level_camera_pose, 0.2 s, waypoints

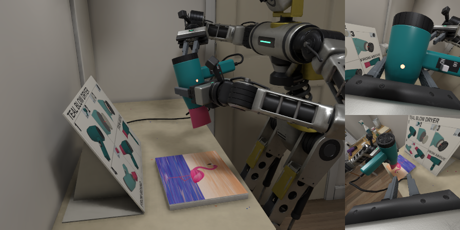R 54 136 1056, -18 57 -80, -93 15 32, 24. L 45 204 858, -55 7 83, 83 -8 56, 77. Base. Camera 1248, -1 32 95, 100 4 0
R514534514482557420407515532024 L511551464445507583583492556077 B500500500

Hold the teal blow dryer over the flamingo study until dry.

R514534514481557420407515533024 L516556446450527582585500552067
